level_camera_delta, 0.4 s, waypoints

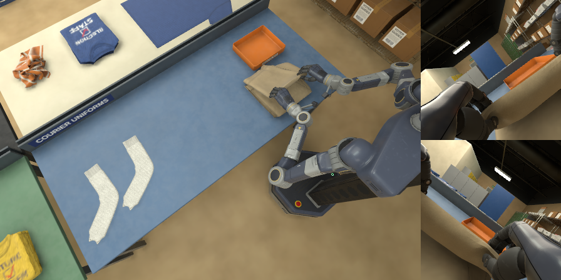R 498 1110 774, -45 80 39, -58 -60 56, 2, tips 20 45 121, 21 64 127, 4 60 126, -13 55 122, -27 55 109. L 347 1109 654, -28 80 53, 41 60 -69, 3, tips 16 -43 122, 19 -62 126, 4 -61 126, -13 -55 122, -28 -55 109. Base. Camera 2016, -1 94 33, 100 1 0

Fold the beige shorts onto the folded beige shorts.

R506506493502500501498t500523488i499476491m501490495r500500500l500500500 L506507493502500501497t504473485i501521492m501511495r501501500l500500500
